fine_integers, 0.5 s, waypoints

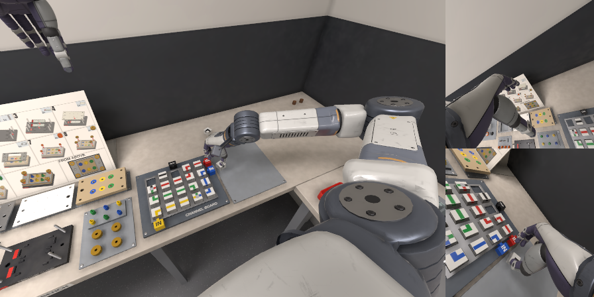R 479 -298 924, 0 0 -100, 98 20 0, 38, tips 15 20 124, 24 73 125, 6 73 126, -10 40 66, -22 39 60. L 624 -31 1295, 0 0 -100, -100 0 0, 96, tips 15 12 123, 21 -106 124, 4 -106 125, -13 -107 122, -28 -104 102. Base. Camera 114 -49 1430, 56 -42 -71, -61 -79 0
47888,-29803,92446,19826,24323,-12,3779,1537,2039,12411,2423,7307,12541,648,7330,12558,-1005,4006,6584,-2154,3868,5956,62374,-3064,129479,22212,-22208,6,9600,1510,1197,12310,2108,-10566,12424,400,-10620,12530,-1252,-10689,12155,-2813,-10438,10221,0,0,0

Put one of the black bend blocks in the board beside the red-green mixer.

47505,-31832,91248,21508,22862,35,3782,1541,2050,12412,2421,7314,12539,645,7389,12555,-1008,4005,6586,-2131,3870,5970,62431,-3027,129456,22217,-22206,-5,9600,1510,1197,12309,2108,-10566,12423,400,-10620,12530,-1252,-10689,12155,-2813,-10438,10221,2,10,0
